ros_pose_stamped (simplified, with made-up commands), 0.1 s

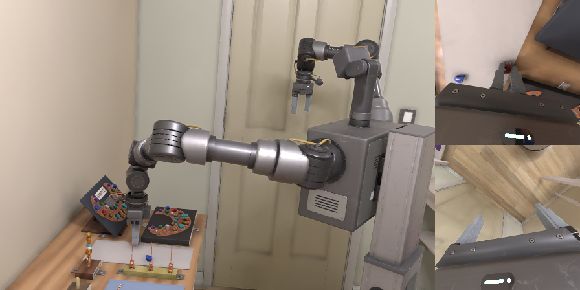R 479 -445 384, 0 0 -100, 0 100 0, 110. L 572 417 17, 0 0 -100, 67 -74 0, 14. Base. Camera -429 1326 670, 59 -77 -23, -78 -62 7
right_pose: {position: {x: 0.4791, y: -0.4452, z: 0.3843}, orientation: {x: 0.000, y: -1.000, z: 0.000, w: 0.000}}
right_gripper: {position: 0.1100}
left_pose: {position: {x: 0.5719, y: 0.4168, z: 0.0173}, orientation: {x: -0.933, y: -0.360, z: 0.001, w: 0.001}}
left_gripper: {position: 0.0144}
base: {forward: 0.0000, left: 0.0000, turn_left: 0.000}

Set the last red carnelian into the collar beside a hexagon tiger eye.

right_pose: {position: {x: 0.4790, y: -0.4454, z: 0.3843}, orientation: {x: 0.000, y: -1.000, z: 0.000, w: 0.000}}
left_pose: {position: {x: 0.5701, y: 0.4116, z: 0.0398}, orientation: {x: -0.940, y: -0.340, z: 0.001, w: 0.001}}
left_gripper: {position: 0.0000}
